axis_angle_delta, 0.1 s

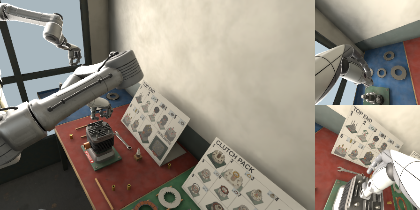R 487 44 1057, 2 -1 -100, 97 -25 2, 16, tips 16 28 124, 17 74 127, 7 47 80, -11 44 71. L 504 439 1169, 0 0 -100, -87 -50 0, 0, tips 19 -45 122, 20 -58 123, 7 -47 74, -11 -45 65. Base. Camera 155 -748 1757, 53 62 -58, 80 -59 11

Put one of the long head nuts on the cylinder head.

right position: 0.0 0.0 0.0; gripper: 5.7; thumb: -0.6 -3.3 1.0; index: -0.1 3.1 0.9; middle: 0.0 0.0 0.0; ring: 0.0 0.0 0.0
left position: 0.0 0.0 0.0; thumb: 0.0 -0.1 -0.1; index: 0.0 0.2 -0.1; middle: 0.0 0.0 0.0; ring: 0.0 0.0 0.1
base: 0.0 0.0 0.0
